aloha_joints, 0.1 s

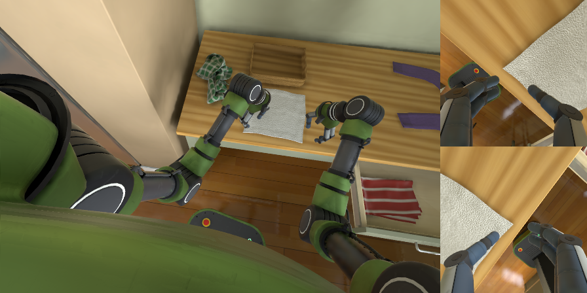R joints 2 15 100 30 -89 134, 583 -182 839, 0 -1 -100, -64 -77 1, 47, tips 0 -33 145, 12 32 146, -12 32 146. L joints -16 12 104 14 -80 161, 551 60 838, -2 0 -100, 79 -62 -2, 47, tips 0 32 145, 12 -32 146, -12 -32 146. Torso joints 560. Base. Head 21 65. Camera 86 27 1544, 39 15 -91, 36 -93 0
[-0.282, 0.210, 1.824, 0.244, -1.402, 2.802, 0.37, 0.000, 0.032, 0.145, 0.012, -0.032, 0.146, -0.012, -0.032, 0.146, 0.036, 0.263, 1.749, 0.527, -1.549, 2.342, 0.37, 0.000, -0.033, 0.145, 0.012, 0.032, 0.146, -0.012, 0.032, 0.146, 0.560, 0.000, 0.000, 0.000, 0.365, 1.137]

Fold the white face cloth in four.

[-0.287, 0.216, 1.814, 0.239, -1.401, 2.805, 0.38, 0.000, 0.033, 0.146, 0.012, -0.032, 0.146, -0.012, -0.033, 0.146, 0.042, 0.266, 1.740, 0.534, -1.547, 2.337, 0.38, 0.000, -0.033, 0.145, 0.012, 0.032, 0.146, -0.012, 0.032, 0.146, 0.560, -0.010, 0.013, 0.021, 0.364, 1.137]
